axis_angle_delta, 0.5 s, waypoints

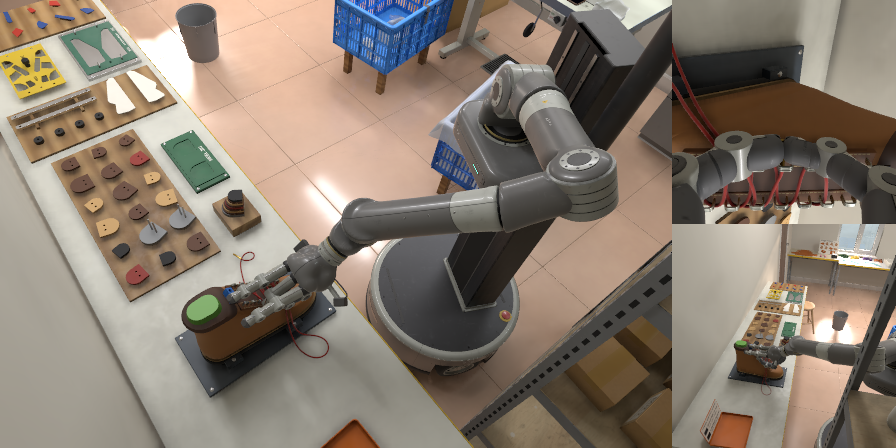R 692 312 151, 71 22 -67, 60 31 74, 0, tips 0 -12 158, 30 117 163, 0 8 161, -30 115 166. Base. Camera 701 771 1128, -16 -55 -82, -98 21 5

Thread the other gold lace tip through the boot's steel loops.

position: -1.5 2.5 0.4; rotation: 0.83 -0.14 0.54 6.9; thumb: 0.0 0.2 -0.2; index: 0.0 -1.1 0.7; middle: 0.0 -0.5 -0.3; ring: 0.0 -0.3 0.1
base: 0.0 0.0 0.0
